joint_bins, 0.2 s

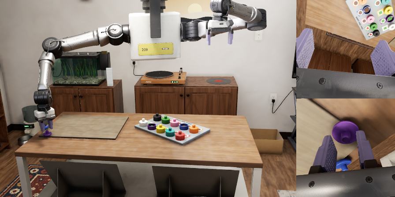R joints 38 83 -81 83 -92 46 -35, 328 -630 59, 0 0 -100, 59 -81 0, 34. L joints 107 57 -84 113 107 -104 59, 448 280 502, 0 0 -100, 0 -100 0, 94. Torso joints 718. Base. Camera 1953 -140 705, -95 4 -30, 6 100 -3

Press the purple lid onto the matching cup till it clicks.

124 122 126 120 130 122 125 93 128 128 128 128 128 128 128 255 128 128 128 128
